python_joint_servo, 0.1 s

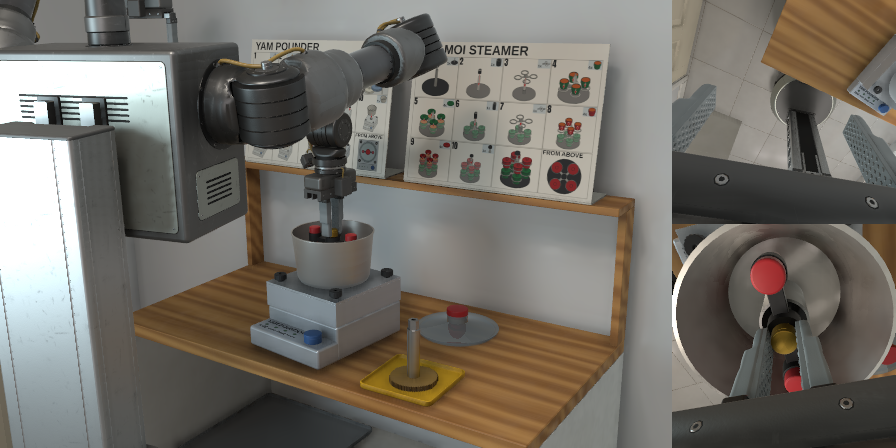R joints 101 18 -115 100 -67 6 -81, 518 -149 236, 0 0 -100, 95 -32 0, 21. L joints 143 17 -139 72 -84 55 125, 559 297 590, 0 0 -100, 0 -100 0, 110. Torso joints 927. Camera -965 -808 703, 88 39 -27, 39 -92 -3
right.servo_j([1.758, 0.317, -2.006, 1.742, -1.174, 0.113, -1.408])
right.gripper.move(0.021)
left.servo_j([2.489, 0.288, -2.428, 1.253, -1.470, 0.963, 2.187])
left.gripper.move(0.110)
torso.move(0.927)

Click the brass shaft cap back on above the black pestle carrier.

right.gripper.move(0.043)
